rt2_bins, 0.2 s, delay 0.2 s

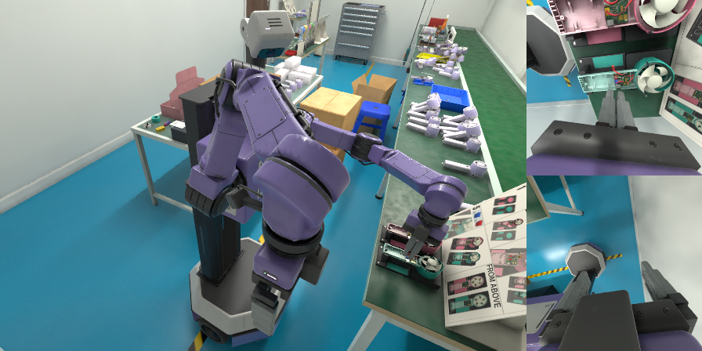R 368 -441 343, 0 0 -100, 0 -100 0, 94. L 587 4 79, -4 -18 -98, 97 -24 1, 6. Base. Camera 433 -645 720, -37 70 -61, 87 50 5

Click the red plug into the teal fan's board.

0 128 128 128 128 128 128 0 126 132 128 128 128 72 233 128 128 128
